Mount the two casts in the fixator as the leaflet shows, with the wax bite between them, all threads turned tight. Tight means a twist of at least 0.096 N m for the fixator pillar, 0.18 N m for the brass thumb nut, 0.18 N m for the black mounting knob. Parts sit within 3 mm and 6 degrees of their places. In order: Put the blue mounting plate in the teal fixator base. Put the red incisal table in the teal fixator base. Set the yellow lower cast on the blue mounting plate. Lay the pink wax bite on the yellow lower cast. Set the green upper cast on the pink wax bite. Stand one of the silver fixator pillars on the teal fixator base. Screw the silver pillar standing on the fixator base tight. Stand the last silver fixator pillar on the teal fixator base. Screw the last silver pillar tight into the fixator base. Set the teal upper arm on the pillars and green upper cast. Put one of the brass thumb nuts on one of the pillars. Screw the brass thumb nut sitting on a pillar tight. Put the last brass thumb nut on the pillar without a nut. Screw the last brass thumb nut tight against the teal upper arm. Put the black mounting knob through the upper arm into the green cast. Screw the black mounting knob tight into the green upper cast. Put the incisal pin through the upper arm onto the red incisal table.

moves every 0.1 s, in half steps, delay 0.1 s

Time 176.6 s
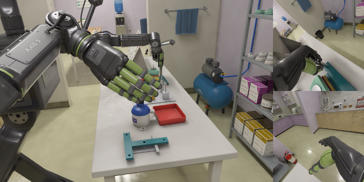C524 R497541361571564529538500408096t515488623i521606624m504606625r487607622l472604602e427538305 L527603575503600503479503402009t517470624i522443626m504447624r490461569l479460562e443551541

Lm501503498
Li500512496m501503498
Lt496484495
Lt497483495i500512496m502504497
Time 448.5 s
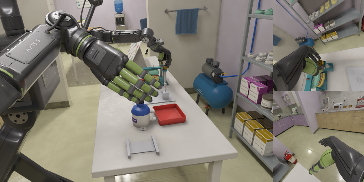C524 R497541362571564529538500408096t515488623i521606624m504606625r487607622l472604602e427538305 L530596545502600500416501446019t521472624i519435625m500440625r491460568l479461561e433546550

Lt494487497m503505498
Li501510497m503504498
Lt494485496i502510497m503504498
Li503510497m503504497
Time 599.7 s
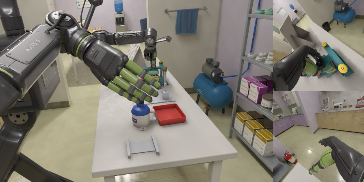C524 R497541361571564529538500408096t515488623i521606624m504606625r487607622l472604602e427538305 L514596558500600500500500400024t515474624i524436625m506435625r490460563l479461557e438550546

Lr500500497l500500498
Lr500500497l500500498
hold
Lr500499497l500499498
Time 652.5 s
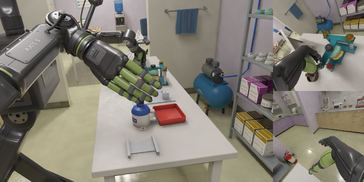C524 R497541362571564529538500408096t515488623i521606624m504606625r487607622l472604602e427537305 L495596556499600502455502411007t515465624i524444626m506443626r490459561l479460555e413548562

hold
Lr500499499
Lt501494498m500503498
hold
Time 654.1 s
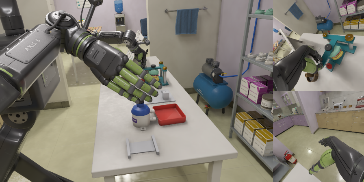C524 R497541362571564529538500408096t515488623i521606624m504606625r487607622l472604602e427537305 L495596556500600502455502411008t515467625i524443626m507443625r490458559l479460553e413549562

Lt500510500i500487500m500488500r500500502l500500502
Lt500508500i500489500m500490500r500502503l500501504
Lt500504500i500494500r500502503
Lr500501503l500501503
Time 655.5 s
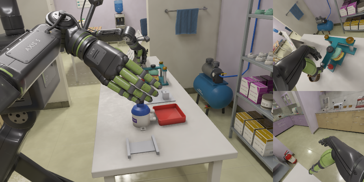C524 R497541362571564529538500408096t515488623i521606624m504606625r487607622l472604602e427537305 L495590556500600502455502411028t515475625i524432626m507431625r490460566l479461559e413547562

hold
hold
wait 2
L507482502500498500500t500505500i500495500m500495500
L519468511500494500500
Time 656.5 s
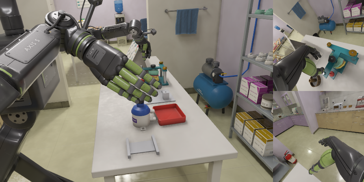C524 R496541362571564529538500408096t515488623i521606624m504606625r487607622l472604602e427538305 L506584562500600501462501408038t515480625i524427626m507426625r490460566l479461559e422545558

L574490541499484498500
L562494535499486498500
L551500531502488499500
L531520519502492499500
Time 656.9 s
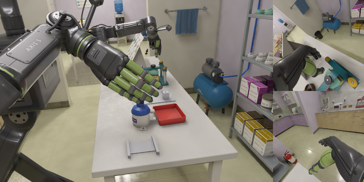C524 R497541362571564529538500408096t515488623i521606624m504606625r487607622l472604602e427537305 L523583571499600499474499403038t515480625i524427626m507426625r490460566l479461559e440542545

L513532507502496499500
L501524504
L498506501
hold
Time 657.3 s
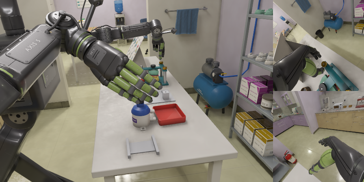C524 R497541361571564529538500408096t515488623i521606624m504606625r487607622l472604602e426537305 L528588574499600500478500402038t515480625i524427626m507426625r490460566l479461559e445543539

hold
L499520498
L499540498
L497540500
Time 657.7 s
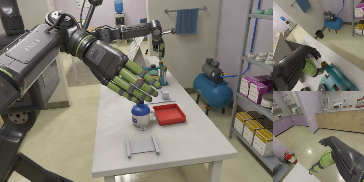C524 R496541361571564529538500408096t515488623i521606624m504606625r487607622l472604602e426537305 L528590574500600500478500402038t515480625i524427626m507426625r490460566l479461559e445544539

L497528500
L497512500
hold
hold
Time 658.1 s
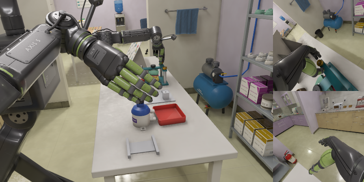C524 R497541362571564529538500408096t515488623i521606624m504606625r487607622l472604602e426537305 L528597574500600500478500402038t515480625i524427626m507426625r490460566l479461559e445548539

L496496498t500493500i500506500m500505500
hold
L497496500t500493500i500506500m500505500
Lt500495500i500506500m500505500
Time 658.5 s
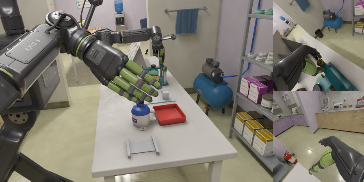C524 R497541362571564529538500408096t515488623i521606624m504606625r487607622l472604602e426537305 L528596573500600500478500402028t515474625i524432626m507431625r490460566l479461559e445548539

Lt500498500i500506500m500505500
Lt500500499i500506499m500505500
Li499501499m500505500
Lt500495499i499503499m500501499
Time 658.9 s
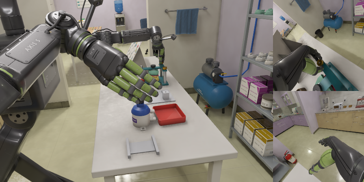C524 R497541362571564529538500408096t515488623i521606624m504606625r487607622l472604602e426537305 L528596573500600500478500402022t515473625i524437626m507436625r490460566l479461559e445548539

Lt501488498i499505499m499502499r500500498l500500499
Lt501485497i499507499m499504498r500500497l500500497
Li499507498
Li499508498m500506498r500500497l501500497
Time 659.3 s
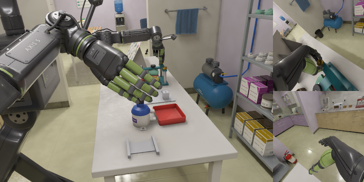C524 R497541362571564529538500408096t515488623i521606624m504606625r487607622l472604602e426537305 L528596573500600500478500402019t515471624i524437626m506436625r490460564l479461557e445548539

Lr500500497
Lt501486496l501499498
Lr500500497l500500498
Lt501484495i498509497m500506497l500500498
L497498500500506500500t501483495m500507497r499499497l500500498
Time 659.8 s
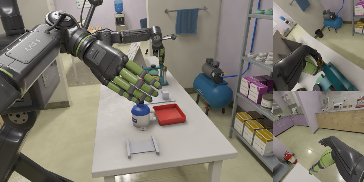C524 R497541362571564529538500408096t515488623i521606624m504606625r487607622l472604602e426537305 L528596573500600500478500402019t515471624i524438626m506437625r491460559l479461554e445548539

L497496500502514499500i498510497l500499498
L496496501502516499500t501481494
L496496501500516500500t501480493i498511496m500508496r500499499l500499499
L497496500500518500500t500480493m500508497l500499499
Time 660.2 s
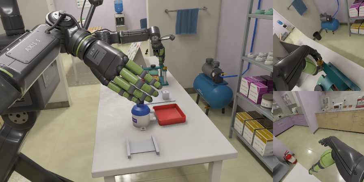C524 R497541362571564529538500408096t515488623i521606624m504606625r487607622l472604602e426537305 L528596573500600501469501405018t516471624i524438626m506437625r490459557l479460552e443548541

L497496500499516498500r500499499
L497496500499510498500t498480493r500499499l500499499
hold
hold
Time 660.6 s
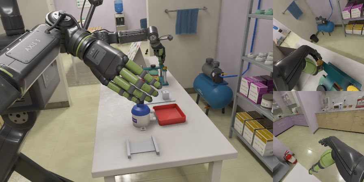C524 R497541362571564529538500408096t515488623i521606624m504606625r487607622l472604602e426537305 L528596573500600500460500408018t518470624i524438626m506437625r490458556l478458551e440549544

L498496501500506500500t497477492i498513496m499509496r500499500
L498496501500514500500t498470488i497517494m499513494e493494508
L496496501500516500500t498469487
L496496501500516500500
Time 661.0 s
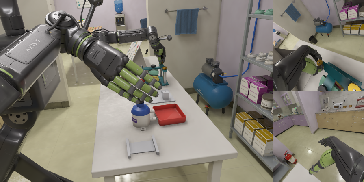C524 R497541361571564529538500408096t515488623i521606624m504606625r487607622l472604602e426538305 L528596573500600500454500411017t518470624i524439626m505438624r490457556l478458551e439548545

Lt498469487
hold
Lt498469487
hold
L498496501502502499500
L498496501502508499500
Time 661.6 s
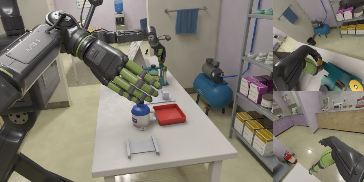C524 R497541362571564529538500408096t515488623i521606624m504606625r487607622l472604602e427538305 L527596573500600500450500414017t517470624i524438626m505438624r490457556l478458551e438548547

L498496501500514500500
L498496501500516500500t497469487i498517493
L498496501500516500500
hold
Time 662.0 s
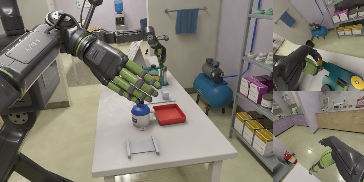C524 R497541362571564529538500408096t515488623i521606624m504606625r487607622l472604602e427538305 L527596573500600500442500419016t517470624i524439625m505439624r490457556l478458551e436549548

hold
L498496501500508500500t496467486
L498496501500512500500
L497496500500512497500
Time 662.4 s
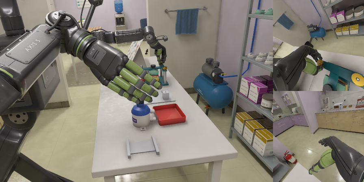C524 R497541361571564529538500408096t515488623i521606624m504606625r487607622l472604602e427538305 L527596573500600500438500422016t517470624i525439625m505439624r490457556l478458551e435549549

L497496500500512497500t496466485i496517493
L500496500500508500500
hold
hold
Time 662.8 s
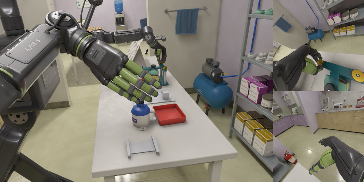C524 R496541362571564529538500408096t515488623i521606624m504606625r487607622l472604602e427538305 L527596573500600500433500425016t517470624i525438625m505439624r490457556l478458551e434549550

L500496500500510500500
L500496500500516500500
hold
Lt495467485i496518493
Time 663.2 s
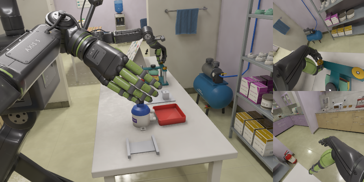C524 R497541362571564529538500408096t515488623i521606624m504606625r487607622l472604602e427538305 L527596573500600500429500429016t517470624i525438625m505439624r490457556l478458551e433549550

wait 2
Lt496482494i498510497m501506498
Lt501500500i501500500m500501500
Lt500502500i500498500m500498500
Lt500503500i500496500m500495500
Lt498508499i500490499m500489500r500501502l500501501
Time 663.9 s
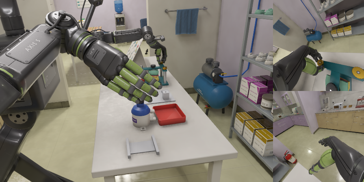C524 R497541362571564529538500408096t515488623i521606624m504606625r487607622l472604602e427538305 L528596574500600500429500430021t518473625i525437626m505438624r490457556l478458551e433549550

Lt497508500i499491500r500500504l501502505
Lt498505500i499495500m501494501r500501503l500501504
Lt499501500r500502506l501502504
Lt500499500r500502505l500501504
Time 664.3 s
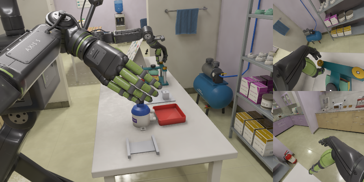C524 R497541362571564529538500408096t515488623i521606624m504606625r487607622l472604602e427538305 L528596573500600500428500430038t516480624i524428625m506428625r490458560l478460555e433549550

Lr500501505l501501504
hold
hold
L497476500t499500500i500499500m500499500l500500501
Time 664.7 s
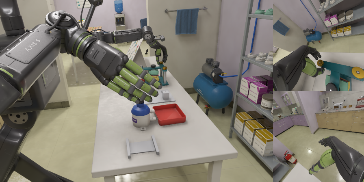C524 R497541362571564529538500408096t515488623i521606624m504606625r487607622l472604602e427538305 L528596573500600500428500430037t516479624i524428625m506427625r490460565l479461559e433549550

L496454495500502500500
L499442473500506500500
L502444445500512500500
L504460422502516499500e503484500
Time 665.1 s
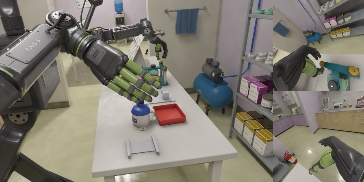C524 R497541362571564529538500408096t515488623i521606624m504606625r487607622l472604602e427538305 L528587569500600500426500433038t515479624i524427625m506427626r490460566l479461560e433547551

L507480410500518500500e505490496
L508490404500518500500
L507498410500518500500
L503518443
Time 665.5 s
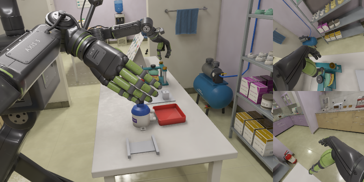C524 R497541362571564529538500408096t515488623i521606624m504606625r487607622l472604602e427538305 L530583550500600501418501443038t515479624i524427625m506427626r490460566l479461560e434545550

L500534477498504501500
L499524496
L498506501
hold
